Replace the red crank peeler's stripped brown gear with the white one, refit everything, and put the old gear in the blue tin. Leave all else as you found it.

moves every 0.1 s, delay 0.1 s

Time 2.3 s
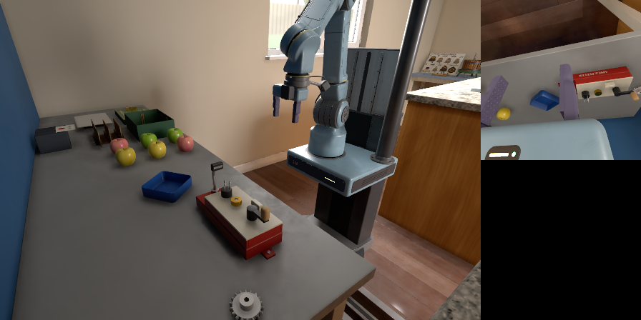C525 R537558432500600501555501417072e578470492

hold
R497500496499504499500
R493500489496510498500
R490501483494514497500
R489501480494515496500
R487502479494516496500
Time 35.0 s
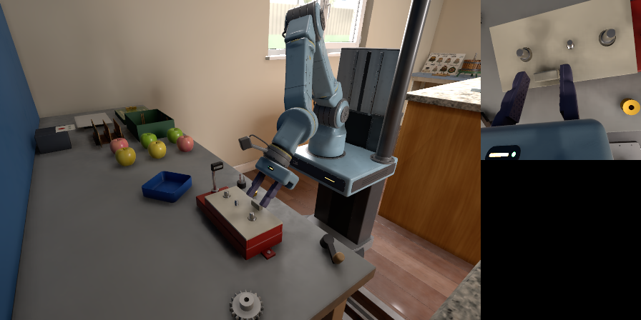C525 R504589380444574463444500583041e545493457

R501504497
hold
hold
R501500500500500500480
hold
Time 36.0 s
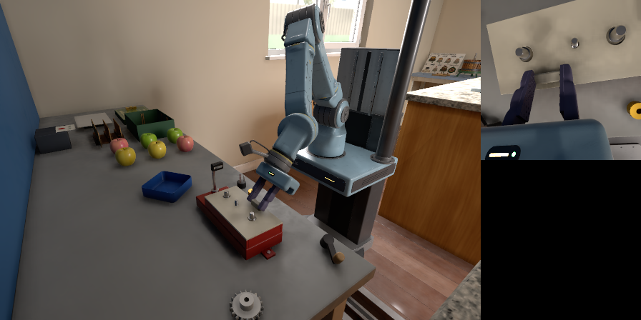C525 R504591379444574463444500583031e544495455

hold
R500495500
R500490500
R500485500
R501483501
R510485506
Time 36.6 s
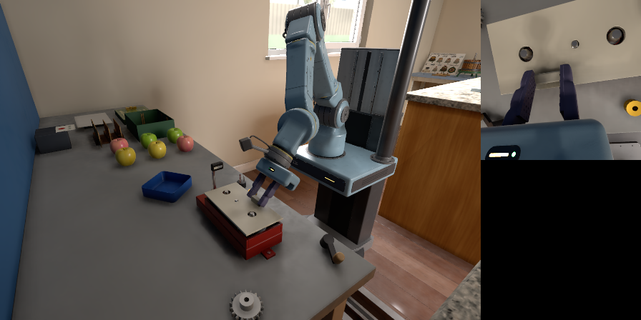C525 R504587379444574463444500583031e545493457

R521489512
R534493515
R542497515e520487507
R545505512
R541515510
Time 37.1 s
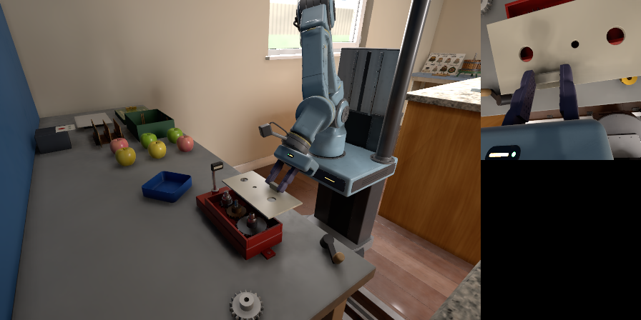C525 R518582385444574462444500583031e554486462

R530529506
R516539503
R506541501
R503533501
R501523501
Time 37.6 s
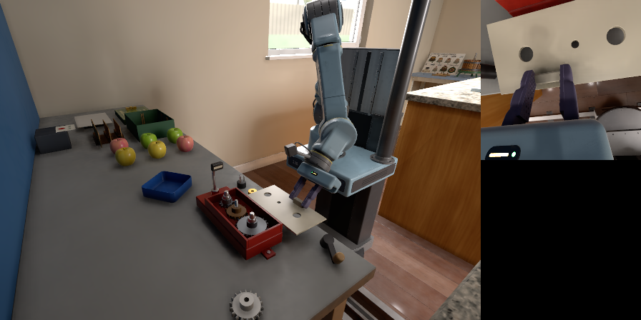C525 R531597388444574463444500583031e555491452

R500515500e491511492
R500506500
hold
hold
R500503500500500499510
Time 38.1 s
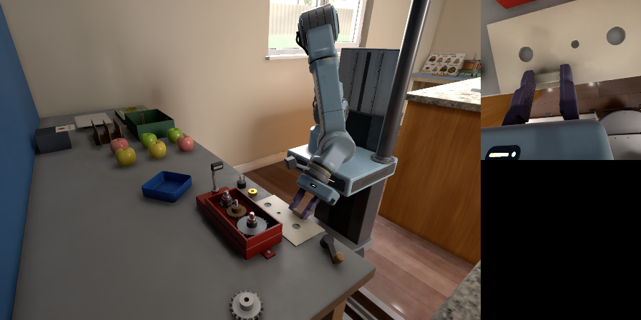C525 R532604388444574462444500583031e552496448

hold
R499501500500500500500
hold
R498497501500501500500
R496491502500502500500
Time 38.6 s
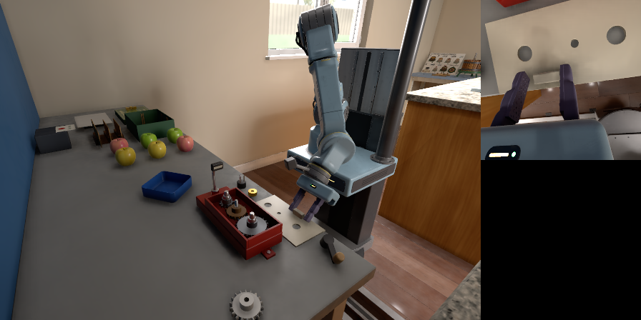C525 R532604388444574462444500583041e552496448

R490482502500505500491
R481474499500510500500
R471473496500514500500
R464479494500515500500
R460486494500516499500
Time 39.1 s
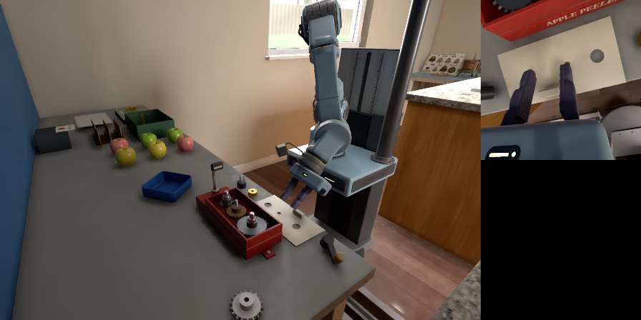C525 R524594388440574471456500590032e555492453

R457490494500516500500e485510496
R461493494501514500500
R469497495501510500500
R480499497500505500500
hold
